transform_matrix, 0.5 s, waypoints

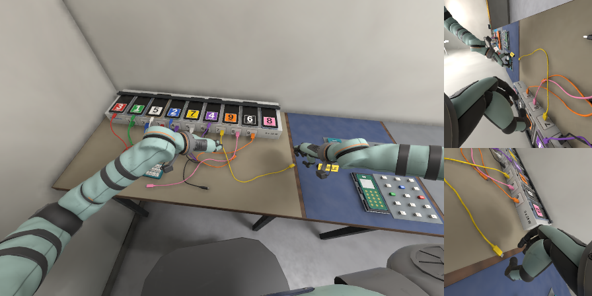R 421 -372 809, 3 -9 -100, 95 31 0, 13, tips 14 21 90, 14 58 91, 5 36 63. L 483 -29 894, 70 -18 -69, 26 97 0, 12, tips 14 -22 90, 14 -57 91, 5 -37 63. Base. Head -9 46. Camera 152 -14 1331, 57 -10 -82, -15 -99 2
right matrix: -0.310 0.950 0.033 0.421 0.946 0.311 -0.094 -0.372 -0.099 0.002 -0.995 0.809; gripper: 0.013; thumb: 0.014 0.021 0.090; index: 0.014 0.058 0.091; middle: 0.005 0.036 0.063
left matrix: -0.670 0.255 0.698 0.483 0.180 0.967 -0.182 -0.029 -0.721 0.004 -0.693 0.894; gripper: 0.012; thumb: 0.014 -0.022 0.090; index: 0.014 -0.057 0.091; middle: 0.005 -0.037 0.063
base: 0.000 0.000 0.000
head: -0.149 0.798

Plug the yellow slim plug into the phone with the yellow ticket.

right matrix: -0.310 0.950 0.034 0.422 0.945 0.312 -0.097 -0.371 -0.102 0.002 -0.995 0.801; gripper: 0.014; thumb: 0.015 0.021 0.090
left matrix: -0.669 0.255 0.698 0.483 0.179 0.967 -0.182 -0.029 -0.721 0.003 -0.693 0.894; thumb: 0.014 -0.022 0.091; index: 0.015 -0.057 0.091
